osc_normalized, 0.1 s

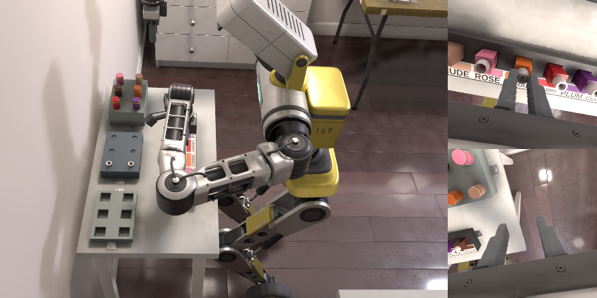R 422 -342 205, 0 0 -100, 0 -100 0, 40. L 324 45 92, 1 0 -100, 1 -100 0, 15. Base. Camera 301 938 1153, -8 -64 -76, -100 3 8

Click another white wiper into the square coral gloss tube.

[0.000, 0.000, 0.000, 0.000, 0.000, 0.000, 0.27, -0.001, 0.000, 0.046, 0.000, 0.000, 0.000, 1.00, 0.000, 0.000, 0.000]
